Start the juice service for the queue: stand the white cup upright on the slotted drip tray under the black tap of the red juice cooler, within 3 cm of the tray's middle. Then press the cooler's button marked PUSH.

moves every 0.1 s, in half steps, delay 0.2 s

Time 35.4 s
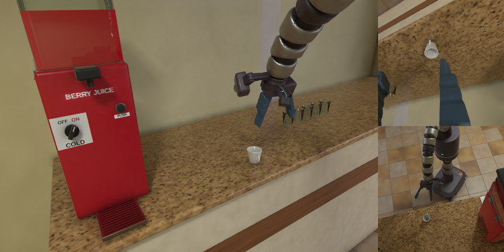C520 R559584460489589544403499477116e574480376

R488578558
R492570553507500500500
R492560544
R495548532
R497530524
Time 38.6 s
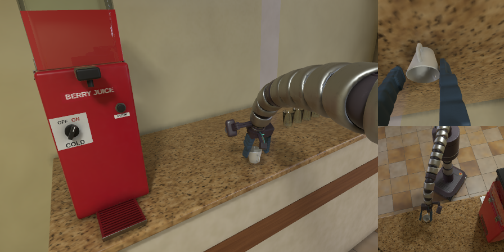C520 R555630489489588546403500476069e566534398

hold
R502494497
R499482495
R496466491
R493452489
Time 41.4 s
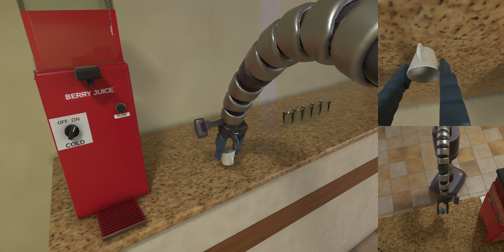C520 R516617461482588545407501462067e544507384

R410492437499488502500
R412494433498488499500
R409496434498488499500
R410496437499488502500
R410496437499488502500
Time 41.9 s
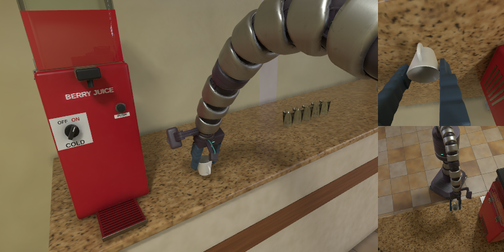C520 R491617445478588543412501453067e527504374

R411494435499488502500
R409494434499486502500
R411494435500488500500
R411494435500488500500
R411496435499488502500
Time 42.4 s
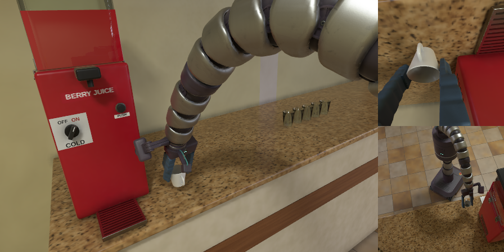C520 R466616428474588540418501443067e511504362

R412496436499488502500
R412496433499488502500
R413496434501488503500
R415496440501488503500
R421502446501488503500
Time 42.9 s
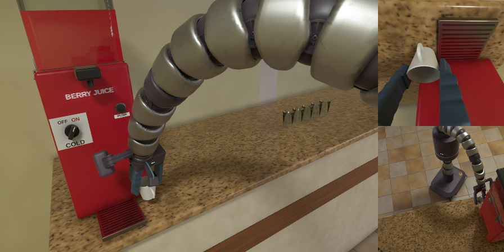C520 R441616411470588537424501435067e497507351

R435518457499492502500e464532486
R451528473501496503500
R470532487501498503500
R487524495
R497518498
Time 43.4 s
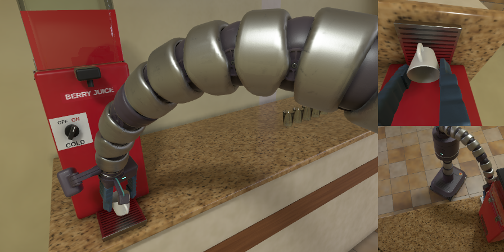C520 R424623402467588535428501431067e489516347

R501512498
R501502498
hold
hold
R501496498
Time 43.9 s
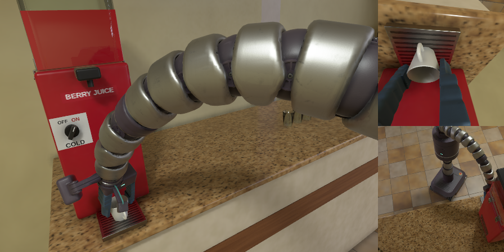C520 R423626401467588535428500430067e488519348

hold
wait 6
R502496497500500500514
hold
hold
hold
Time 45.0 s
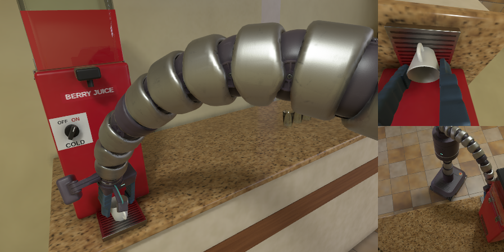C520 R423626401467588534428500430079e488518348

R502492497
R506480490
R511462478
R516442465
R523428462
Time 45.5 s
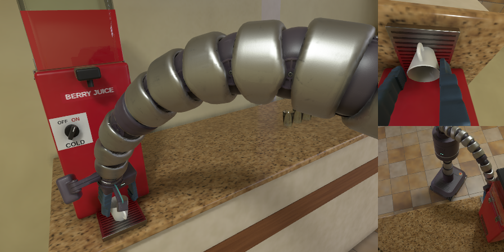C520 R424623400466587535428500430081e489514345

R526412469502500501500
R529406482505500503493
R530400501511502509500
R529404517516504512488
R530402532519506516500
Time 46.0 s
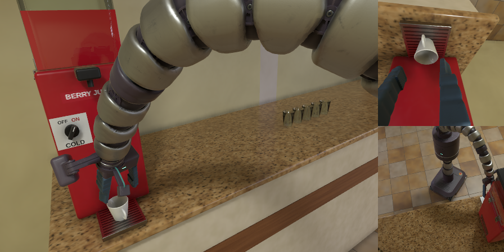C520 R430601394462584538428499430076e494492334

R531402537520506517495
R531400542521506515500
R529400545521506515494
R524406545521504515500
R519416542519504516495
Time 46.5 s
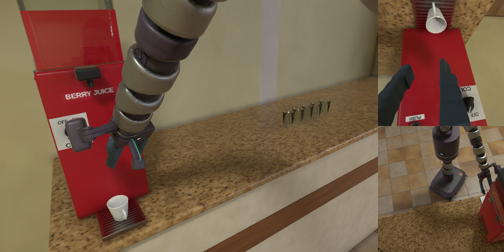C520 R437575404451568554426500433061e506477330

R514426539517504515500
R510438534514504511497
R509458524509504508500
R504470516508502507500
R503484507
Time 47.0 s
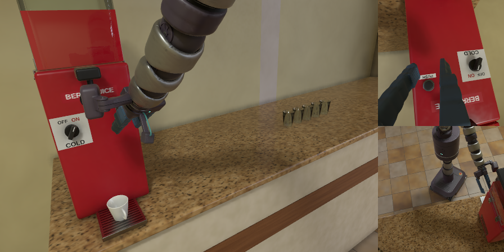C520 R441556414444553564425500434050e513472331

R503492499
hold
hold
hold
hold
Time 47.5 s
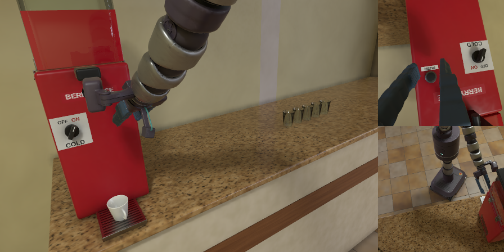C520 R441553416444551565424500435050e513472331

R502498497
hold
hold
R504496498502500501460
R510490511502502501460
R514486523500502500460
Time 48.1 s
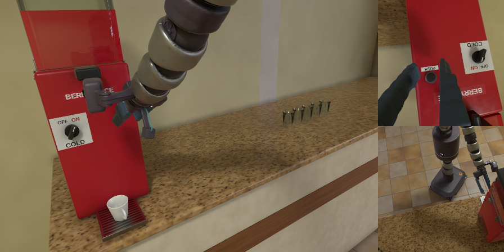C520 R441554416443550566424500435046e513472331

R517482531500500500471
R516480535502500501500
R508482533
R499488525
R497492517
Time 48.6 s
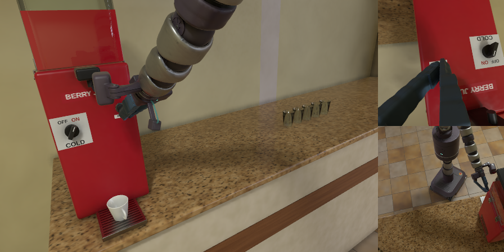C520 R444551425444550566424500435000e517471338

R497496512
R497496510
R497496510
R497494505
hold
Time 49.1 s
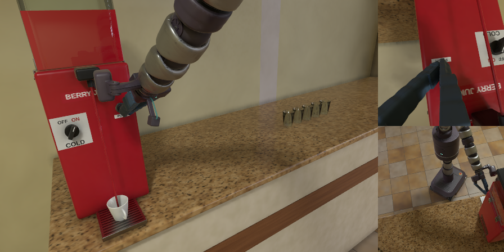C520 R443550429444550566424500435000e517473341

hold
R499494502
R509496489
R521498473499500497540
R537502450492498490540
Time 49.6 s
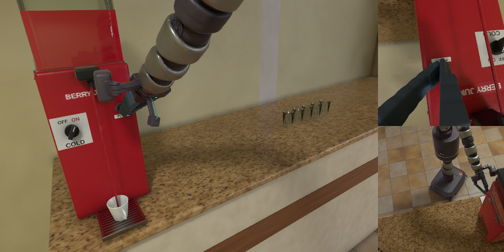C520 R443551428444549566424500435000e517473340

R547504433484494484540
R550506428480492479540
R548506431477492477540
R544510438473492475540
R535508449473492475540
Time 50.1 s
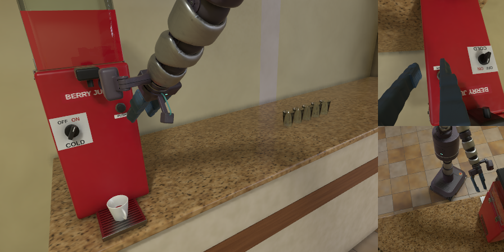C520 R455552412449565556427502432064e526462334

R526504460475492476532
R519500472477492477500
R515500479478492478500
R511498486482494480500
R507500488
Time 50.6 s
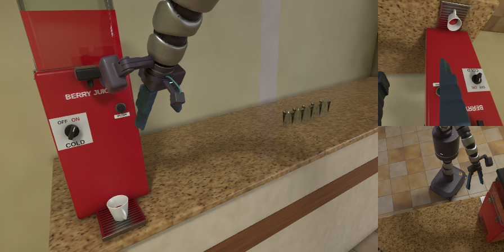C520 R461554403461584537432500426116e529458338

R502500492496498495500
hold
hold
hold
hold
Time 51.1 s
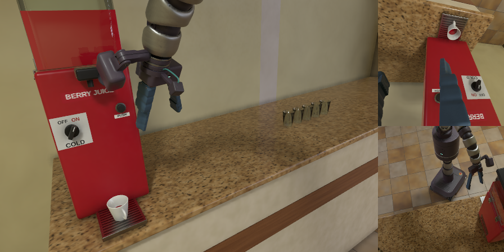C520 R462555402465588531434500425116e528458339

hold
hold
hold
hold
hold
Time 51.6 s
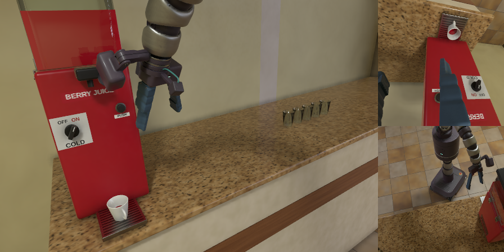C520 R462555402465588531434500425116e527458339

hold
hold
hold
hold
hold
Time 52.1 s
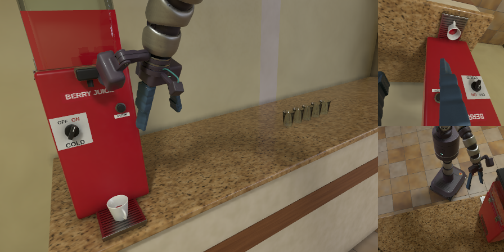C520 R462555402465588531434500425116e527458339

done
